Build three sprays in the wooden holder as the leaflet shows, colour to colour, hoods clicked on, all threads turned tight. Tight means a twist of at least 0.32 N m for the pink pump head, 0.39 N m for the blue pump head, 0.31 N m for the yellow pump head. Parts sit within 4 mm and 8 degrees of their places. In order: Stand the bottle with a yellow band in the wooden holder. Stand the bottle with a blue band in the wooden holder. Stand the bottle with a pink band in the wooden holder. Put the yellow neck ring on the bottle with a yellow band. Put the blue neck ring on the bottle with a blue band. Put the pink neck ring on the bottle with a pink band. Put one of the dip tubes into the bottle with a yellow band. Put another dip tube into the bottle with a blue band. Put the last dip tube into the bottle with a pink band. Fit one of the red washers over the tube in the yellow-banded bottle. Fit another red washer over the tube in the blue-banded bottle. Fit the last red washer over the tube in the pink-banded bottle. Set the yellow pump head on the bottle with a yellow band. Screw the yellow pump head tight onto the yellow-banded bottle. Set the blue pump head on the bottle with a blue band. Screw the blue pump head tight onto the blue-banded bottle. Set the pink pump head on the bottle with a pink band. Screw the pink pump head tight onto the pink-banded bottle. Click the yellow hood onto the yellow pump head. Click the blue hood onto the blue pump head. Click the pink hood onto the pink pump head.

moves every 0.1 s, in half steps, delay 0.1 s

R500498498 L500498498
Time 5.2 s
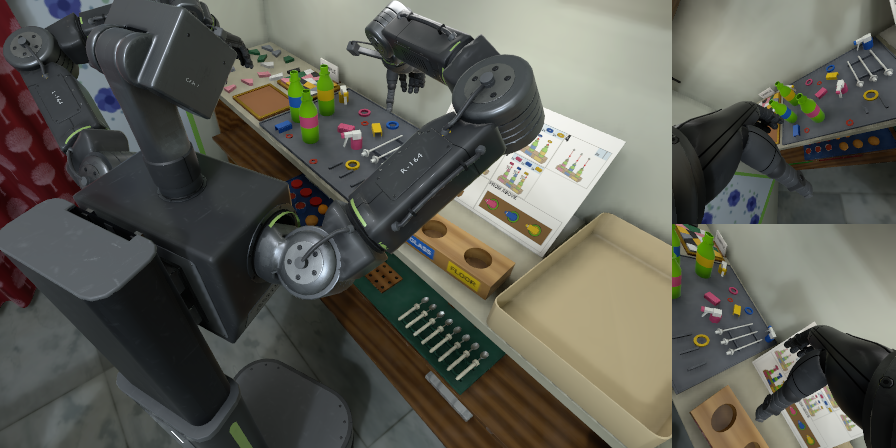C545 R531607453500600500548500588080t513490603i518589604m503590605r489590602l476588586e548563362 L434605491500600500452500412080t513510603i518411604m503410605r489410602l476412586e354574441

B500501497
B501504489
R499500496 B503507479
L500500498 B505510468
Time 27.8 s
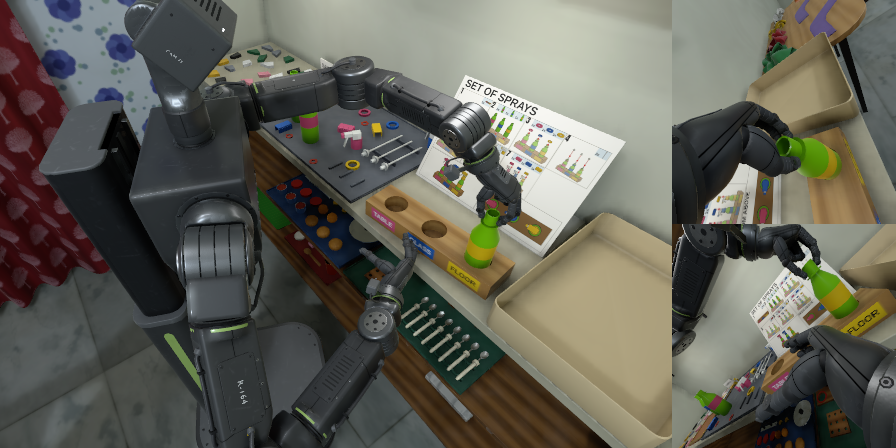C545 R520658390465500594594500535080t513490603i518589604m503590605r489590602l476588586e463661286 L574642393500600502412499548024t512481605i520445605m505444605r492464547l482465543e506601461

L496468503t500505500i500494500m500494500r500501501l500500501
L495454505t500510500i500488500m500488500l501502502
L493440521500496500500t500512500i500485500m500485500r500502505l500502504
L486434544500492500500t500508500r500501504l500501503e488464530
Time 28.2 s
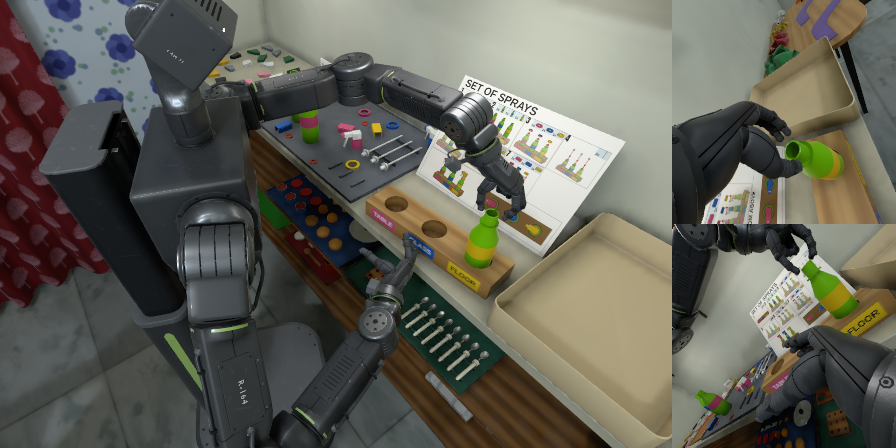C545 R520658390465500594594500535080t513490603i518589604m503590605r489590602l476588586e463661286 L574635394500600502412499547045t512490605i520433605m505433605r492465549l482467545e505598462

L477446578500486500500m501494500e477468562
L469466608500482500500r500500502l501500501e465476588
L466484624500480500500l500500501
L463494633500480500500r500500502l500500501
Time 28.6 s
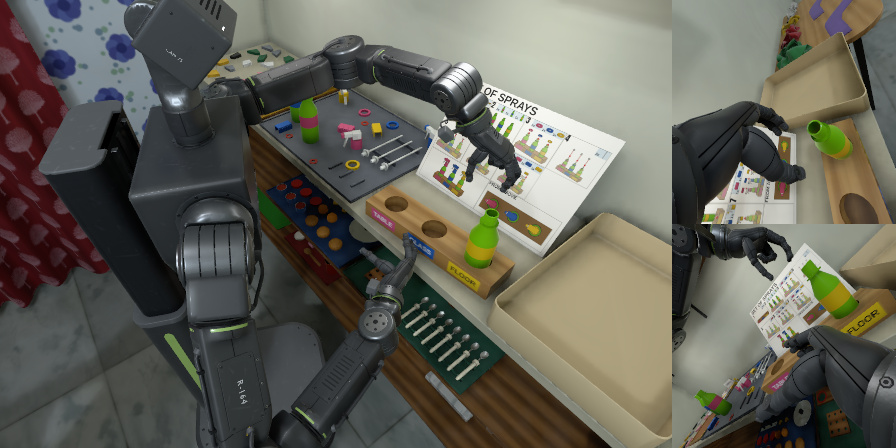C545 R520658390465500594594500535080t513490603i518589604m503590605r489590602l476588586e463661287 L570628410500600502408499538055t512494605i520427605m506427605r492466552l482467547e500593476

L461500631500480500500l500500501
L457502630498480502500r500500502l500500501
L450502629500482502500l500500501e430506589
L444502628500482502500l500500501e422504586
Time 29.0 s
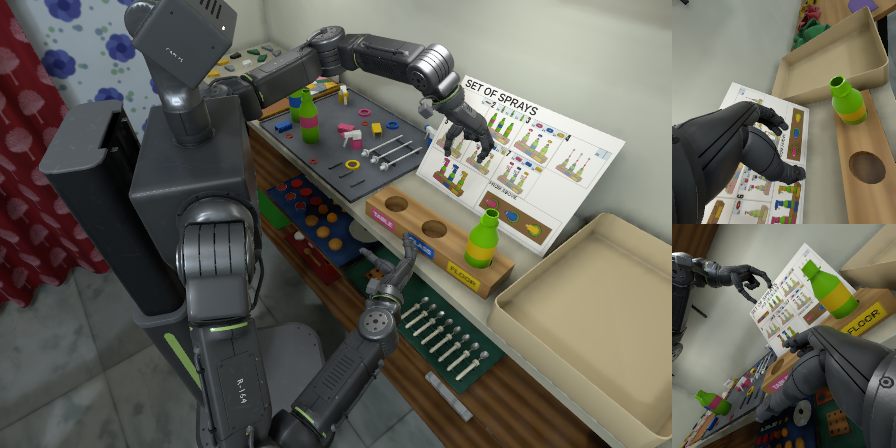C545 R520658390465500594594500535080t513490603i518589604m503590605r489590602l476588586e463661287 L563628433500600501404500527055t512494605i520427605m506427605r492466554l482467548e489594493

L440502624500482502500r500500501l501500502e415504581
L435502623500480502500
L429504618500480502500
L424504614500480500500
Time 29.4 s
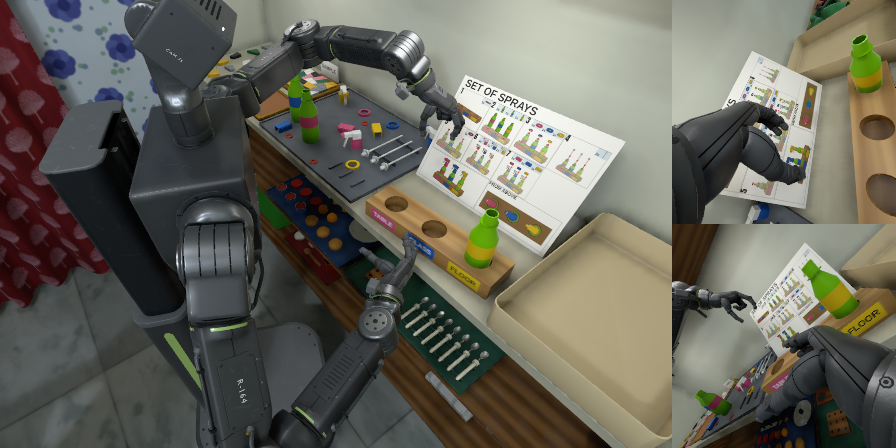C545 R520658390465500594594500535080t513490603i518589604m503590605r489590602l476588586e463661286 L552628454500600501401500516055t512494605i520427605m506427605r492466555l482467550e473596507

L419504611500480500500
L417502609500480502500
L413502608500480502500
L413502606500482502500
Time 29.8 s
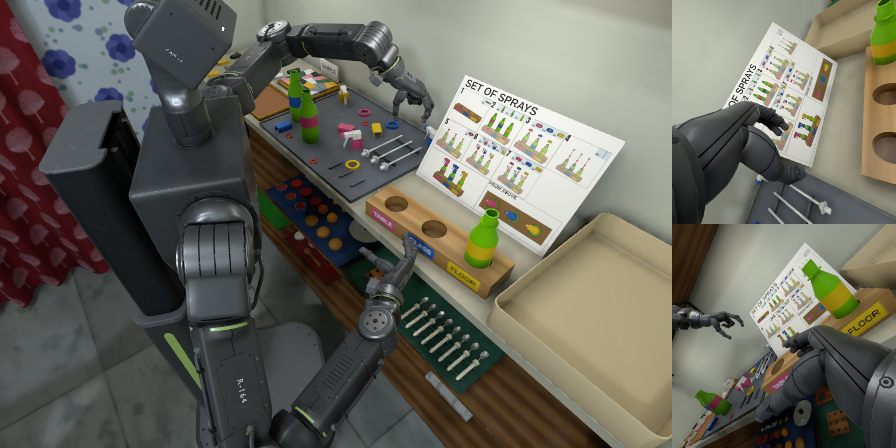C545 R520658390465500594594500535080t513490603i518589604m503590605r489590602l476588586e463661287 L538629474500600501400500503055t512494605i520427605m506427605r492466555l482467550e453599517

L411504606500482502500
L411504606500482502500
L410502604500480502500
L412502604500480502500
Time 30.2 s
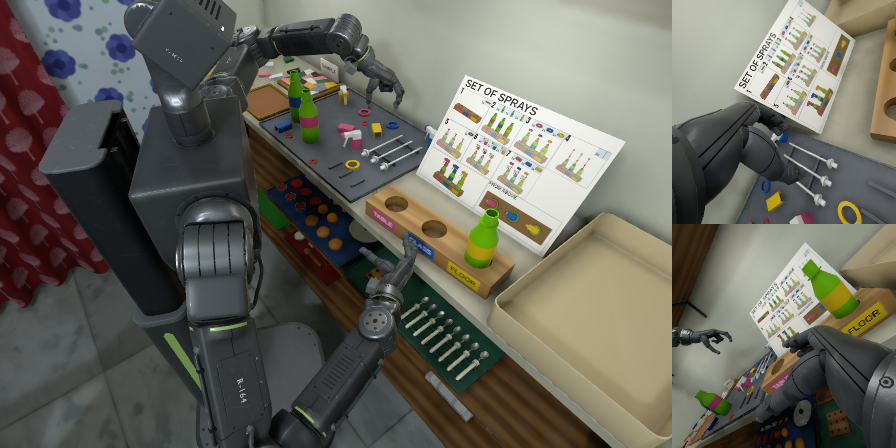C545 R520658390465500594594500535080t513490603i518589604m503590605r489590602l476588586e463661287 L522629493500600501400500492055t512494605i520427605m506427605r492466555l482467550e432603520

L412502604500482502500
L413504606500482500500
Re500500502 L412502604500482500500e404522480
L412502604500480500500e414524476
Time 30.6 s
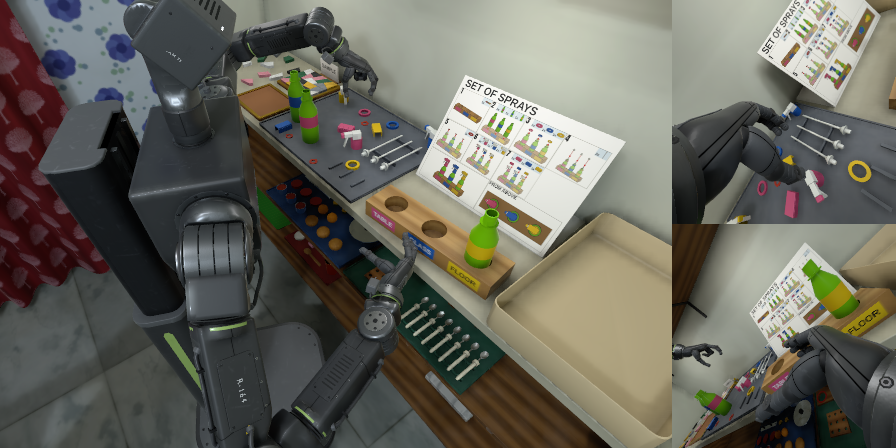C545 R520658390465500594594500535080t513490603i518589604m503590605r489590602l476588586e463661287 L507630511500600500402501481055t512494605i520427605m506427605r492466555l482467550e412606518

L412502602500480502500
L412504602500480502500e425510473
L412502602500482502500e429494472
L412500602500482500500e437490471
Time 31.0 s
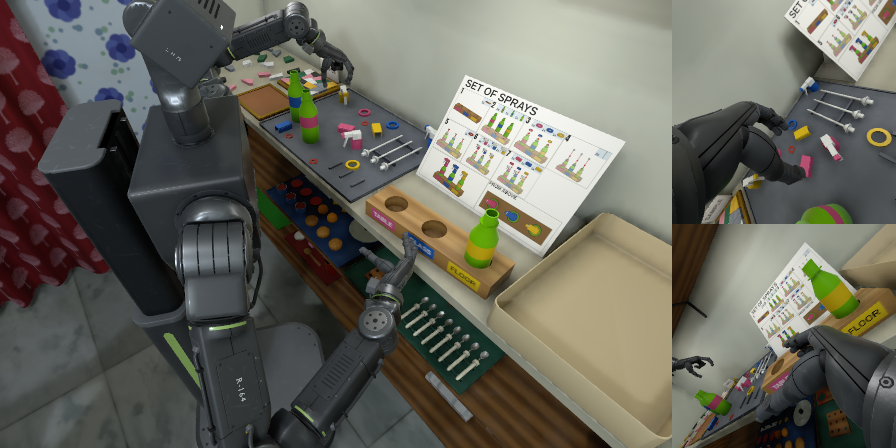C545 R520658390465500594594500535080t513490603i518589604m503590605r489590602l476588586e463661287 L492631530500600499405500470055t512494605i520427605m506427605r492466555l482467550e399609513

L412500604502480500500
L412500604502480500500
L412502602502480502500e465488481
L414502602500482502500e474488486
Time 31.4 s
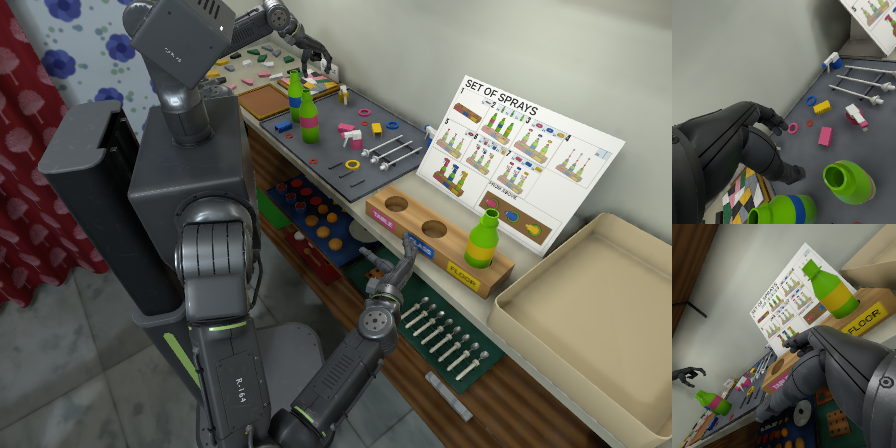C545 R520658390465500594594500535080t513490603i518589604m503590605r489590602l476588586e463661287 L476631549500600499409500459055t512494605i520427605m506427605r492466555l482467550e391608509

L417504597500480500500
L422508590502480500500
L438516572502484500500
L455522551
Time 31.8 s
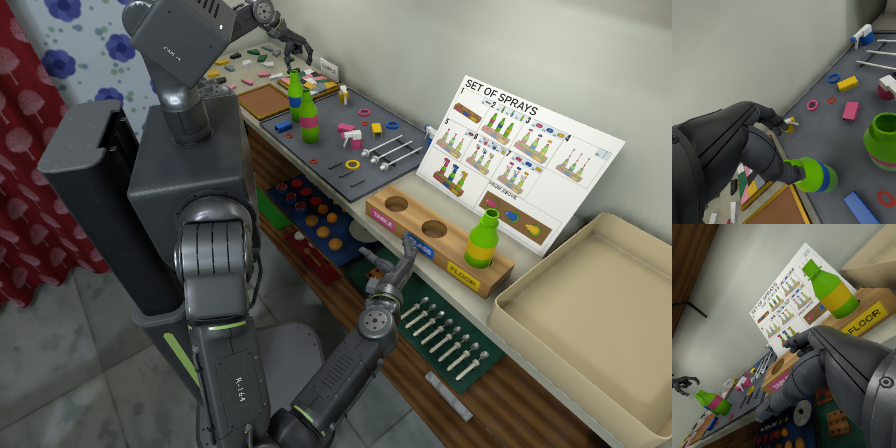C545 R520658390465500594594500535080t513490603i518589604m503590605r489590602l476588586e463661287 L463633565501600499414500449055t512494605i520427605m506427605r492466555l482467550e388607507

L476518528
hold
hold
hold
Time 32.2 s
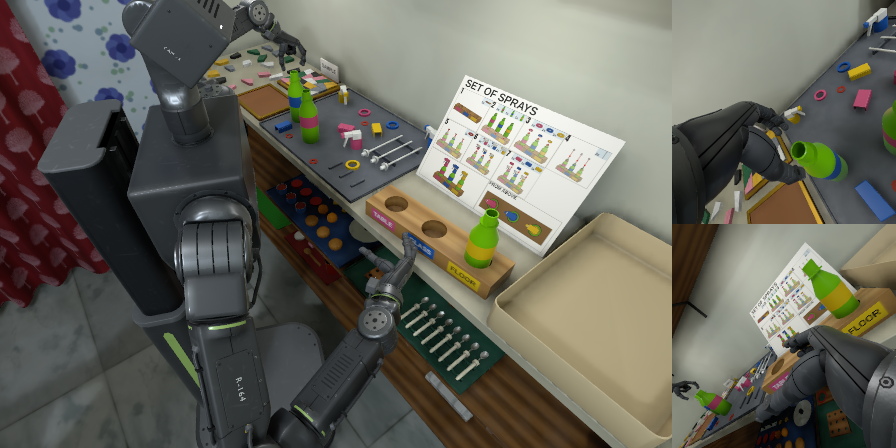C545 R520658390465500594594500535080t513490603i518589604m503590605r489590602l476588586e463661287 L460635569501600499415500448055t512494605i520427605m506427605r492466555l482467550e388607507

hold
L498498498
L500506498t500496500i500505500m500505500
L501520496
L501530496t500496500i500505500m500505500
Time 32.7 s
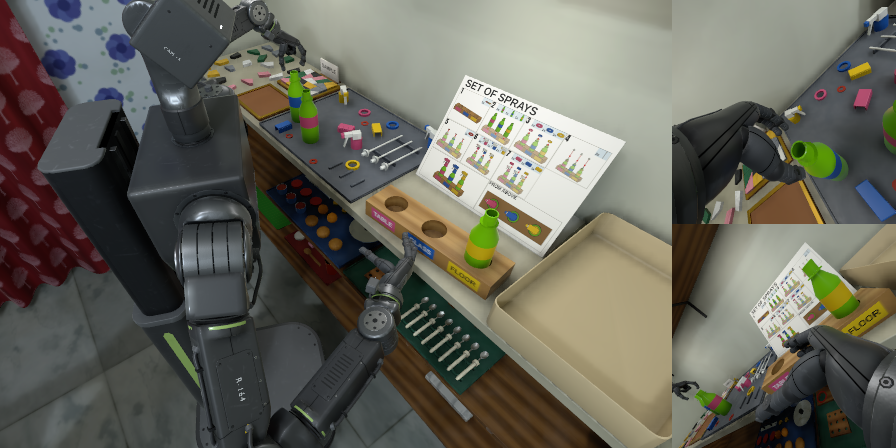C545 R520658390465500594594500535080t513490603i518589604m503590605r489590602l476588586e463661287 L460636569501600500415500447050t512493605i520430605m506429605r492466555l482467550e388607507

L501536496t500497500i500505500m500505500
L499530496t500496500i500505500m500505500
L499524496i500505500m500505500
L499514496t500496500i500505500m500505500
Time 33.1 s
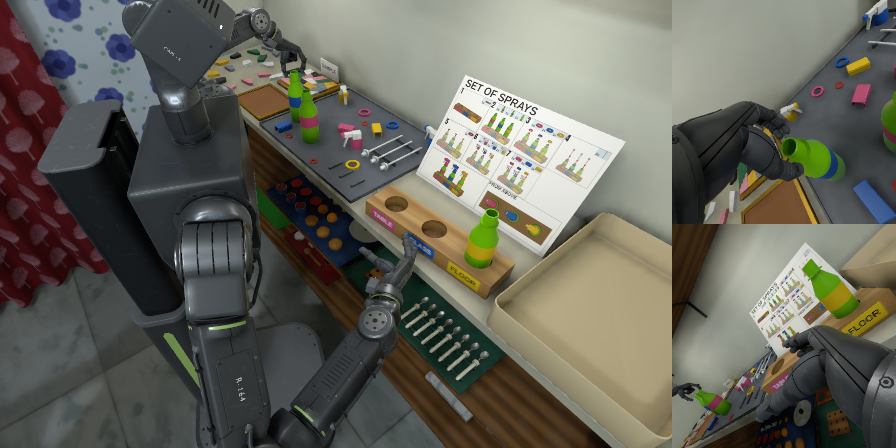C545 R520658390465500594594500535080t513490603i518589604m503590605r489590602l476588586e463661287 L460642569500600500415500447040t512488605i520436605m506435605r492466555l482467550e387608506

Lt500496500i500505500m500505500
L500500498500500502500t500496500i500505500m500505500
Lt500495500i500505500m500505500
Lt500495500i500505500m500505500
